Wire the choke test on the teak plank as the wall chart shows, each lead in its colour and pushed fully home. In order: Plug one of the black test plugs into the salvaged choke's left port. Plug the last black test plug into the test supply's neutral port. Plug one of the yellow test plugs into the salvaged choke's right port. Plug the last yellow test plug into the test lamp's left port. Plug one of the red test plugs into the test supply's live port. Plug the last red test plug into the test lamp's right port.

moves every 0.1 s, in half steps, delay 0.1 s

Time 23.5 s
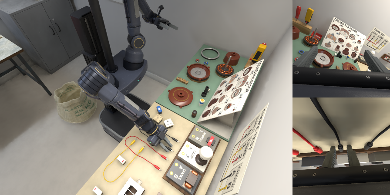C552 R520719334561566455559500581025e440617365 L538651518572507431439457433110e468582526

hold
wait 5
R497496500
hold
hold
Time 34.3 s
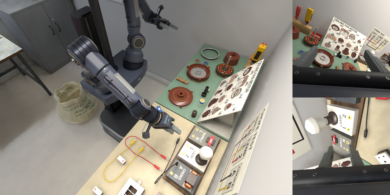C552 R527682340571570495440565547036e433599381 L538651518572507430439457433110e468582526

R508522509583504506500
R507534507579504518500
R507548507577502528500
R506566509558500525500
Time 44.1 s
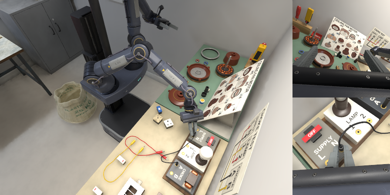C552 R553707348513576436402499480011e487626422 L538651518572507431439457433110e468582526

hold
R497500500500500500514
R497500500501500499513
hold
hold
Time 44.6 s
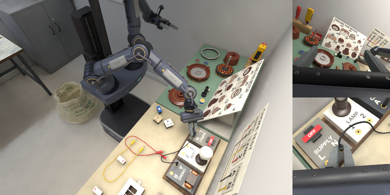C552 R553708348513576436402500480018e487625422 L539651518572507431439457433110e468582526

R499496501
R496482513
R492462530
R485436551
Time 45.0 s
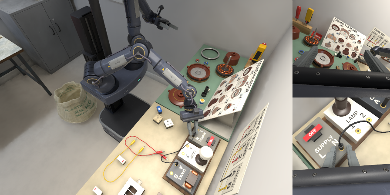C552 R553705350513576437402500480024e487624423 L539651518572507431439457433110e468582526

R476418565
R456408564500502494500
R434416550503502489505
R416436525512506466500
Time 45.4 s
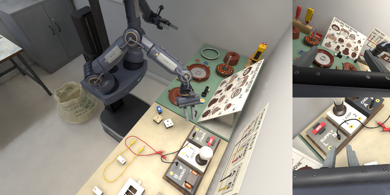C552 R546689362515576437402503480024e478611432 L539651519572507431439457433110e468582526

R404460498524510444500
R393480478537512434500
R392490471546512439500
R407496473543510453500
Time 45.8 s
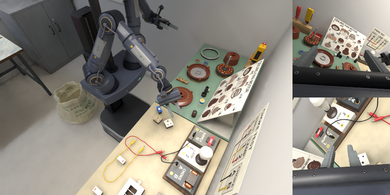C552 R526681362541576450410543491029e455592431 L538651519572507430439457433110e468582526

R435498479532506472500
R448500484527504482500
R452502485526504483500e417500422
R449500482526504483500e416508428
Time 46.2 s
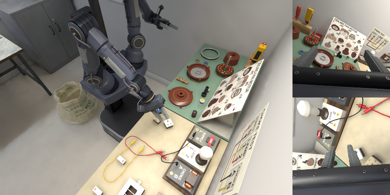C552 R512681357556576466421561508029e431585409 L538651518572507430439457433110e468582526

R452500482527504488500e422512439
R454500484527504491500e432514452
R455500485527504491500e443512466
R452500485527504491500e454510478
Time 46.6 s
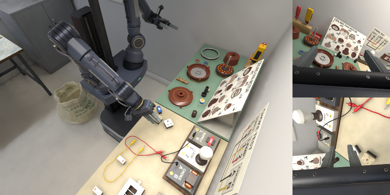C552 R502681354562576478428565523029e415587397 L538651518572507430439457433110e468582526

R449502482531504492500e466508485
R427508473550506494500e478510483
R404514464568508496500e489516469
R400520463578510506500e508526448
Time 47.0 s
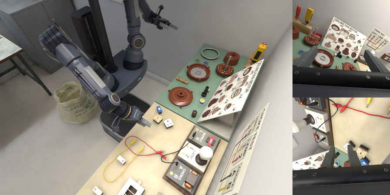C552 R489682349565576498433559545029e407589393 L538651518572507430439457433110e468582526

R409528466580510517500
R425546475576510530500
R440564481566510537500
R461582491542506529500
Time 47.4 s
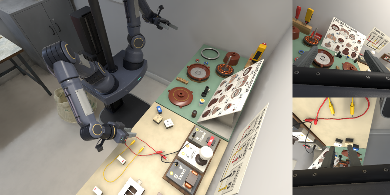C552 R472690343557574536433517572029e411596380 L538651518572507430439457433110e468582526

R479590498520502514500
R491578503
R499554504
R501526504
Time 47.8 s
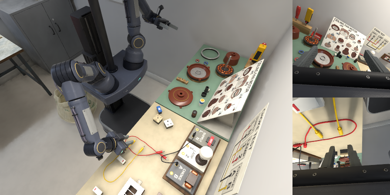C552 R468706342550573546433499575029e418607367 L538651518572507430439457433110e468582526

hold
hold
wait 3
R500498503
hold
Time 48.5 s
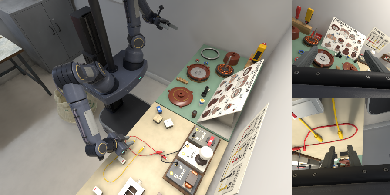C552 R468709342550574545433500575029e418609366 L538651518572507431439457433110e468582526

hold
hold
R506508506
R510520510
R511530512499500501500
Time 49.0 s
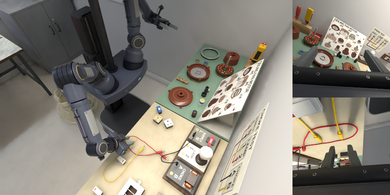C552 R469710343550574545433500575029e419609366 L538651518572507431439457433110e468582526

R507536510
R503532506
R500526503
R499518501
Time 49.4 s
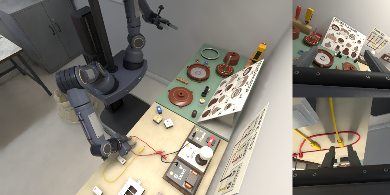C552 R470717344550574545433500575029e421612363 L538651518572507431439457433110e468582526

R499510501
R499504501
hold
hold
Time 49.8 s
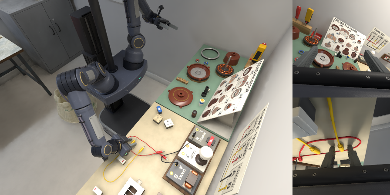C552 R470719344550574545433500575029e421614362 L538651518572507431439457433110e468582526

R499498501500500500471
hold
hold
hold
hold
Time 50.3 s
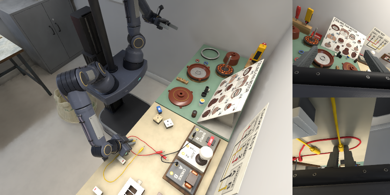C552 R470719344550574545433500575011e421614362 L538651518572507431439457433110e468582526

hold
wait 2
R493476493
R483450480
R471424461
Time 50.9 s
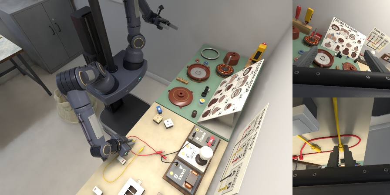C552 R469716343550574545433500575011e421613363 L538651518572507431439457433110e468582526

R461412448497502500500
R452408435492510497500
R446412427484520498500
R449420418469534499500
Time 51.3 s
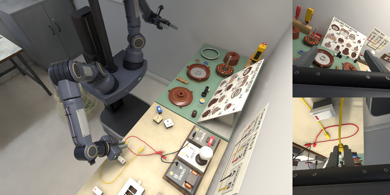C552 R459696329553576536439505579011e414605369 L538651518572507431439457433110e468582526

R458430416455542502500
R472442416442546506500
R487456421436544512500
R500470425435540521500
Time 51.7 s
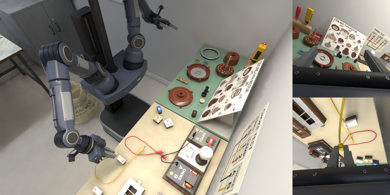C552 R453685314555583495462531587011e408596380 L538651518572507431439457433110e468582526

R507476427437538530500
R517480437446530533500
R522484442454524533500
R529488450460522536500e620502518
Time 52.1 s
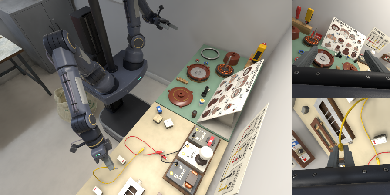C552 R455680299531580449472559576011e411590389 L538651518572507431439457433110e468582526

R540490455464518540500e662516527
R550490463465516545500e690538539
R566492473469510552500e692562546
R591496485472500563500e684586550
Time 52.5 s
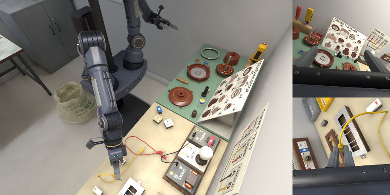C552 R463679290501570429463566565011e440593394 L538651518572507431439457433110e468582526

R606500500478482566500
R607502516486462563500
R603500529495446558500
R601498539500440552500
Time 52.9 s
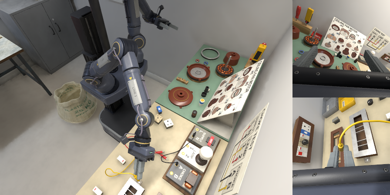C552 R484679290486556419426548546011e469608403 L539651518572507431439457433110e468582526

R602500543505438548500
R601502541511436545500
R593516536513438540500
R583542528515442536500
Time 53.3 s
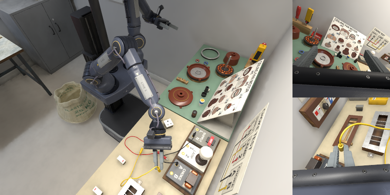C552 R506679299504559419402516507011e469607405 L538651518572507431439457433110e468582526

R568562518514454526500
R541570508510474513500
R518568502504488504500
R507558502
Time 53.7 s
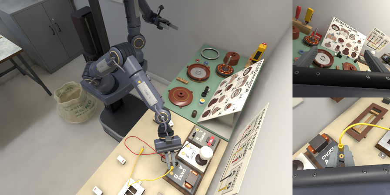C552 R518694302515566427402500480011e469611396 L538651518572507430439457433110e468582526

R501544501
R500532500
R500520500
R499508501
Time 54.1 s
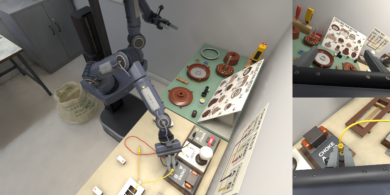C552 R519701302515566427402500480011e473616396 L538651518572507431439457433110e468582526

hold
hold
hold
hold
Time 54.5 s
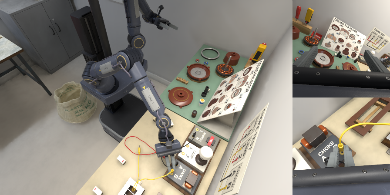C552 R519702302516566427402501480011e474616396 L538651518572507431439457433110e468582526

R497500500
R497502500
R496506499
R497508500
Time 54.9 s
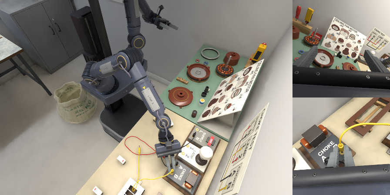C552 R519702302516566427402501480011e474616396 L538651518572507431439457433110e468582526

R497508500
R497508500
R497510500
R499510501
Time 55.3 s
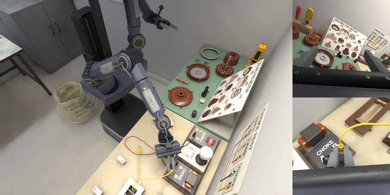C552 R519705301516566427402501480011e475618396 L538651518572507431439457433110e468582526

R499512501
R497514500
R499514499
R497512500
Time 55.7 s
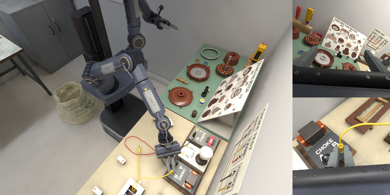C552 R519706302516566427402501480011e476619397 L538651518572507431439457433110e468582526

R497514500
R497518500
R499520499
R497520500
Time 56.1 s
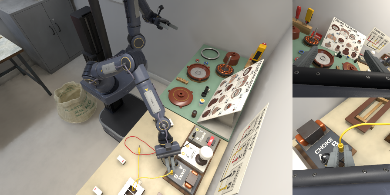C552 R519708302516566426402501480011e478621397 L538651519572507431439457433110e468582526

R497520500
R499500499501500501500
R497500500
hold
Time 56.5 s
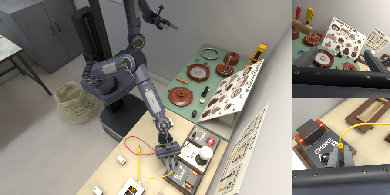C552 R519708302515566426402500480011e478621398 L538651518572507431439457433110e468582526

hold
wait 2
R497500500503500500515
R497500500503500500513
hold
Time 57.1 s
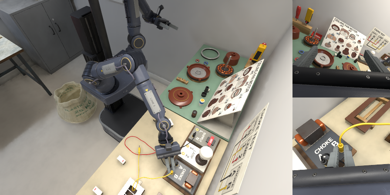C552 R519708302516566427402501480011e477621397 L538651518572507431439457433110e468582526

hold
R498494507
R494478523
R488458545
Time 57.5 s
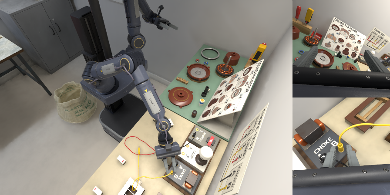C552 R518708302515567427402501480024e477620397 L538651518572507431439457433110e468582526

R483432569
R476420584501502499500
R460416588510502499500
R448428575526504495509
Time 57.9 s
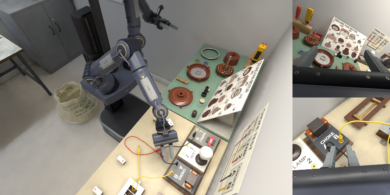C552 R515696315516567427402501480024e472608409 L538651518572507431439457433110e468582526

R440452550551510492500
R434470527572514489500
R429478513582516487500
R431484509582516490500
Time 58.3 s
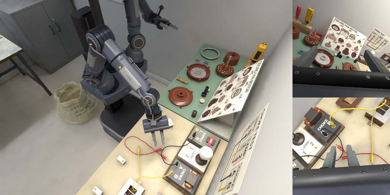C552 R502685327517589458401514491027e437593393 L538651518571507430439457433110e468582526

R432492507582516493500
R432500504584518494500
R436510503585518499500
R441522502585516502500
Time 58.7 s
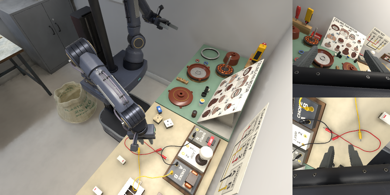C552 R490683328518598504402518510033e431598381 L538651518572507430439457433110e468582526

R453540503581516506500
R465560506572514508500
R476584509549508505500
R487592510521504502500
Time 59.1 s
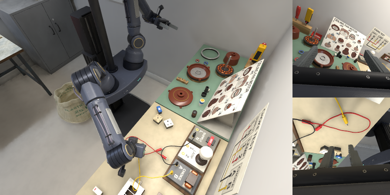C552 R480691329519581555404503528033e435618362 L538651518572507430439457433110e468582526

R496572510506502500500
R498546507
R499522504
R499506501
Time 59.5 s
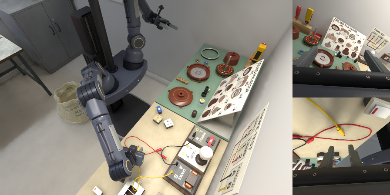C552 R478707331519575563405499530033e436628357 L538651518572507431439457433110e468582526

hold
hold
R500510506497496500500
R501524510496494501500
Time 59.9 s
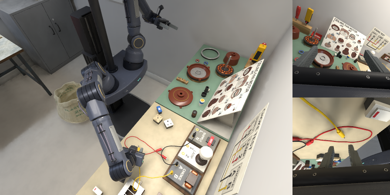C552 R478708331519576562405500530033e436628357 L538651518572507431439457433110e468582526

R500534511496492501500
R500538508497494500500
R500534506
R500526503
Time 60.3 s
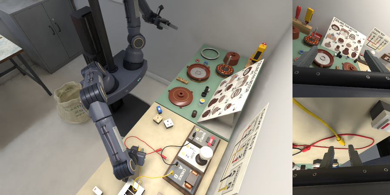C552 R479716333516577562403500525033e438631356 L538651518572507431439457433110e468582526

R499516501
R499512501
hold
hold
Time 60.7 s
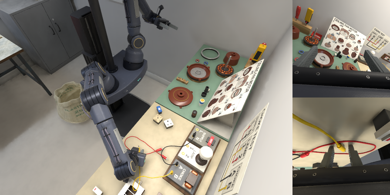C552 R479719333516577561403500526033e438632355 L538651518572507431439457433110e468582526

R500498500500500500467
hold
hold
hold
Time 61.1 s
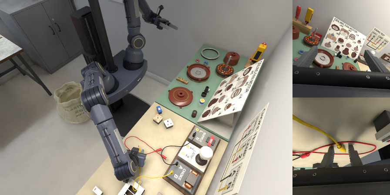C552 R479719332516577562403500526033e439633355 L538651518572507431439457433110e468582526

hold
hold
hold
hold
